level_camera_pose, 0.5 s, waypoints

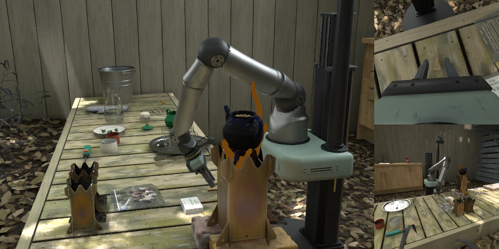R 81 640 1434, 53 85 -1, -2 0 -100, 41. Base. Camera 679, -1 28 96, 100 2 0
R520660609553585499498500400041 B500500500

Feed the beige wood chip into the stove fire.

R520665608552585499498500400041
